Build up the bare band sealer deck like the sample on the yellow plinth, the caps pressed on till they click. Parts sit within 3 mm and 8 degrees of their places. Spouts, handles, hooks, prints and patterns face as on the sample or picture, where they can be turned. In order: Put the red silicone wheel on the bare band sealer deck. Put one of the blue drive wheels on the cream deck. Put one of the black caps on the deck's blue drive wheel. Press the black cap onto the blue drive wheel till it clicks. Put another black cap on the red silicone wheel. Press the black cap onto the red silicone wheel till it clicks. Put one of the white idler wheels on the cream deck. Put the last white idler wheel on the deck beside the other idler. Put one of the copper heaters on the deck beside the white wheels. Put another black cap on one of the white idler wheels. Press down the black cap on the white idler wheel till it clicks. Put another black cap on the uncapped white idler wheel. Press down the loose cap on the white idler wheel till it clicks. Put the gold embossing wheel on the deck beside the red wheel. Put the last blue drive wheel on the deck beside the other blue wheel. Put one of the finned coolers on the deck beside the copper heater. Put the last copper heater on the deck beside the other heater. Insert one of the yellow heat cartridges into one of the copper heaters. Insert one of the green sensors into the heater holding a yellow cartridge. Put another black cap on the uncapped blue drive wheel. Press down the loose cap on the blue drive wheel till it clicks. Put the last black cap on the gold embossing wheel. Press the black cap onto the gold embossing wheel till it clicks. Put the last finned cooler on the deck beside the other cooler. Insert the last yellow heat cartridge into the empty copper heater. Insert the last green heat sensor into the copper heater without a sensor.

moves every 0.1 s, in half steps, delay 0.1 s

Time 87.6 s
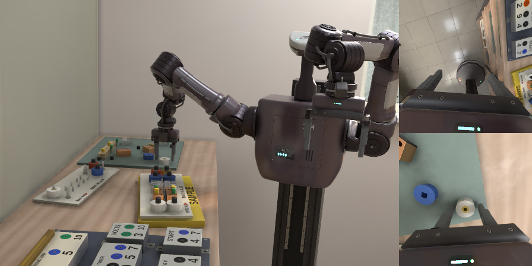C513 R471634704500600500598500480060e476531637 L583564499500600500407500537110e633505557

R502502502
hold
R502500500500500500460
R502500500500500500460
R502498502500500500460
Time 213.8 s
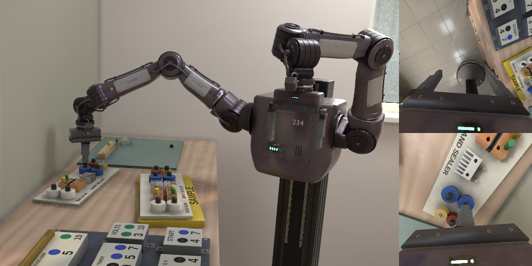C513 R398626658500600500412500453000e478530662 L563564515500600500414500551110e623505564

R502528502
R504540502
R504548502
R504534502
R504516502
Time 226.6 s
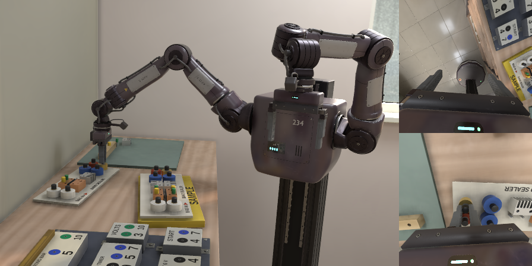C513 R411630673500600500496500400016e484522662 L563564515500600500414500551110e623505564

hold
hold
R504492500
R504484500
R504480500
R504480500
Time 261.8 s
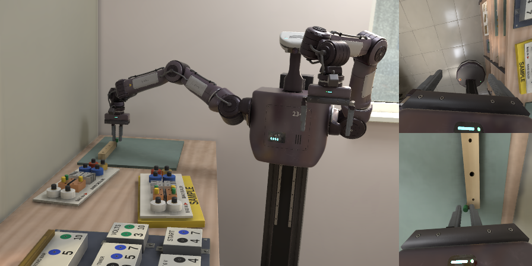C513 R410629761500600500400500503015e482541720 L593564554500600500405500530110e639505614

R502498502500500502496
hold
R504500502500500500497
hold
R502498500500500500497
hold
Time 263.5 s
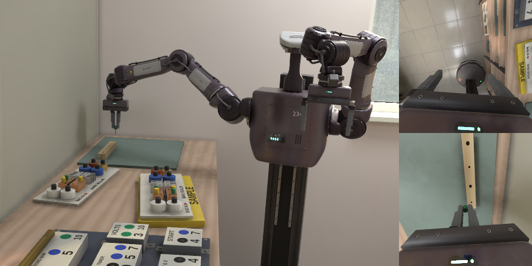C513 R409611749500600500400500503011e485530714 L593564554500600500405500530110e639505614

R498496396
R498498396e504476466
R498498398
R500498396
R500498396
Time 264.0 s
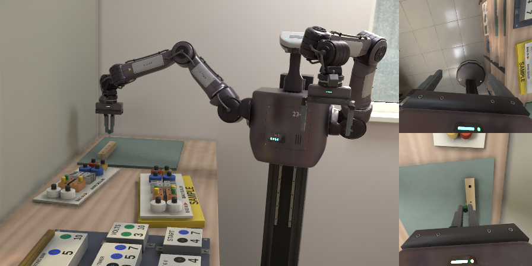C513 R408610720500600500400500503011e488522706 L593564553500600500405500530110e639505614

R498498398
R498498396
R498498396
R498498396
R498498396
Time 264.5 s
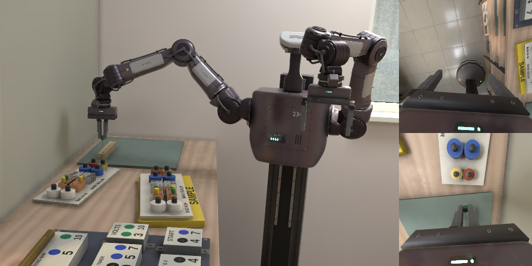C513 R407610690500600500400500503011e487520698 L593564553500600500405500530110e639505614

R498498398
R498498398
R498498396
R500498396
R500496398
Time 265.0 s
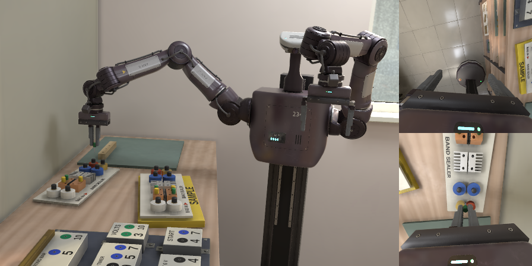C513 R406611661500600500400500503011e483522687 L593564553500600500405500530110e639505615

R498496398
R498498398
R498498396
R498500396
R498506398
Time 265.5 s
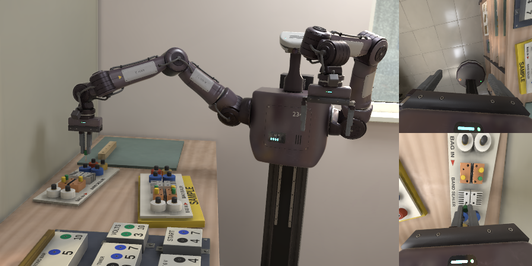C513 R404611632500600500400500503011e479527669 L593564553500600500405500530110e640505615

R498516406
R500530430
R501540456
R501538482
R502528498
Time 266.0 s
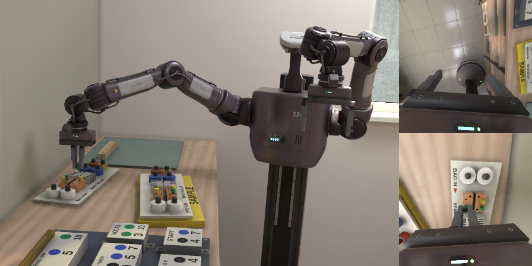C513 R404619612500600500400500503011e478538653 L593564553500600500405500530110e640505615

R502514502
hold
R504496502500500500500
hold
hold
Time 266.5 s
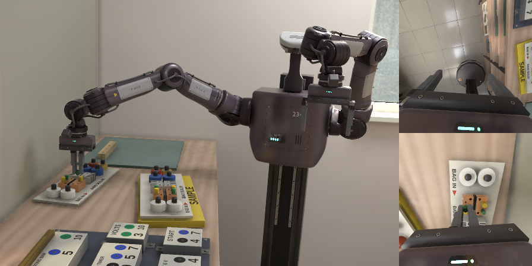C513 R404622612500600500400500503011e477540653 L593564553500600500405500530110e640505615

hold
hold
hold
R502496504
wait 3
R502502500
R502508500
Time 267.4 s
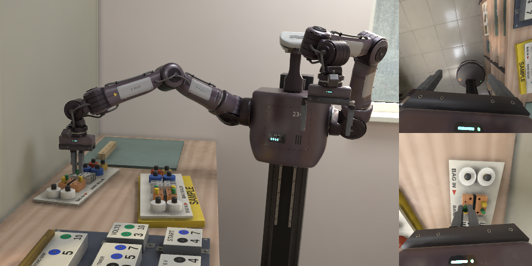C513 R403622612500600500400500503011e477540653 L593564553500600500405500530110e640505615

R504510502
R504508502
R504506502
R504504502
R504502502
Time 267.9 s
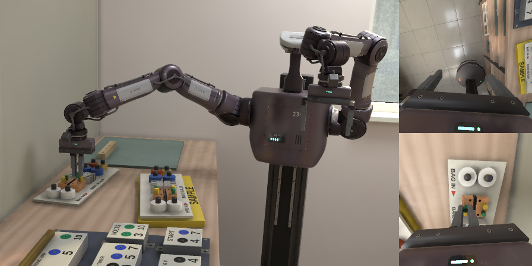C513 R403624612500600500400500503011e476541653 L593564553500600500405500530110e640505615

hold
hold
hold
R502506502
R502516502
R502520502
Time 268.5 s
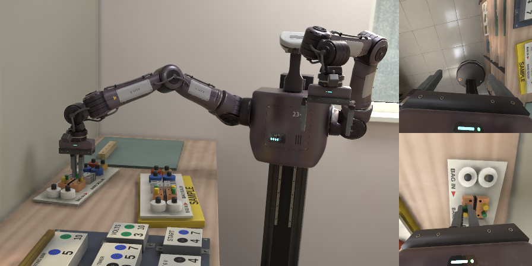C513 R403626612500600500400500503011e476542653 L593564553500600500405500530110e640505615

R504518502500500500510
R504510504
hold
hold
hold
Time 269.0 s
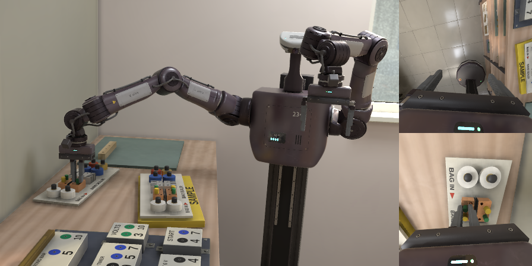C513 R403630612500600500400500503019e475543653 L593564553500600500405500530110e640505615

hold
hold
R504498502
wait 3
R502484502
R502468502
R504444504
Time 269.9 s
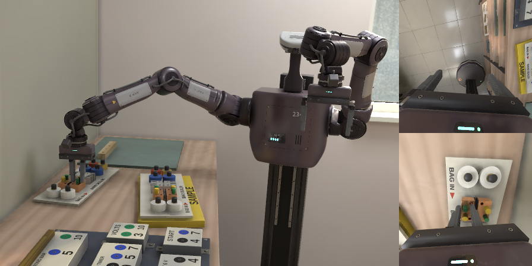C513 R403629612500600500400500503021e475543653 L593564553500600500405500530110e640505615

R506422508500500502540
R507404516500500500540
R508400530500500500540
R511408545500500500540
R514422565500500500540e524448533
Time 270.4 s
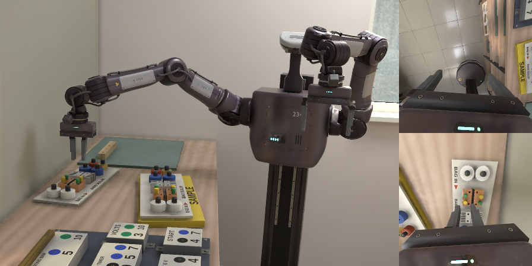C513 R404608615500600500400500503031e480533655 L593564553500600500405500530110e640505615

R517446585500500500540e523448547
R520466597500500500530e519456557
R520484603e516466559
R520494605e514472561
R520500605e510482564
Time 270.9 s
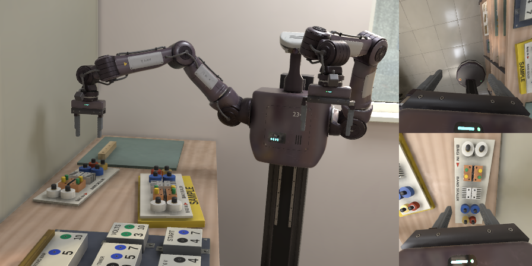C513 R408595638500600499400500503074e486519671 L593564554500600500405500530110e639505615

R518498605e504492566
R518498605e500502568
R520498603e500508570
R520498595e500510564
R517498585e505506548
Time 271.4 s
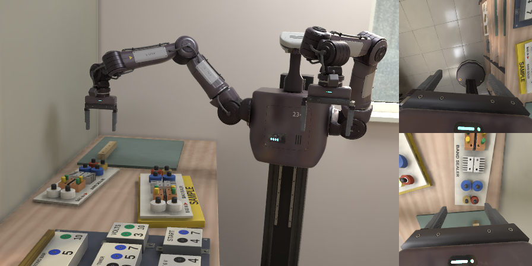C513 R412595667500600499400500503090e489517692 L593564554500600500405500530110e639505615

R512498561e508502526
R508496538e505500510
R505496516
hold
R502498502
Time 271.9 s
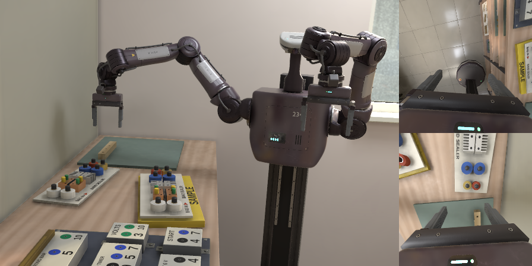C513 R415595681500600500400500503090e491518701 L593564553500600500405500530110e639505615

hold
hold
hold
hold
hold
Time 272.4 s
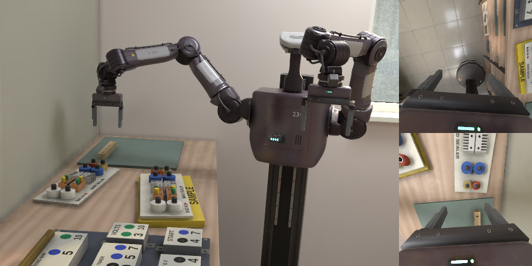C513 R414595681500600500400500503090e491517701 L593564554500600500405500530110e639505615

hold
hold
hold
hold
hold
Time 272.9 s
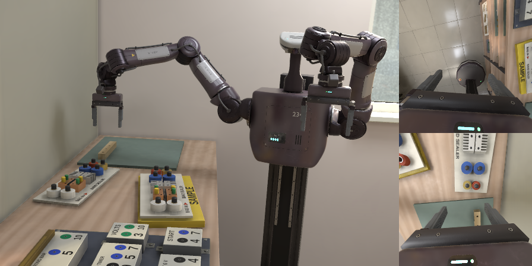C513 R414595681500600500400500503090e491517701 L593564553500600500405500530110e639505615

done
